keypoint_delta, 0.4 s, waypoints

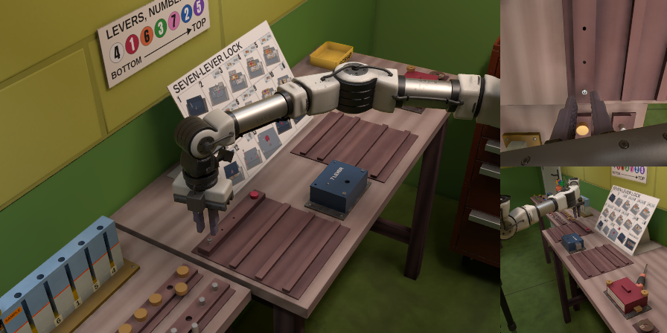R -121 832 929, 1 100 -1, 94 -1 -34, 20. Base. Camera 882, -2 59 81, 100 4 0

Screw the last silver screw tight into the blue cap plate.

R502526499500499501500499500 B500500500
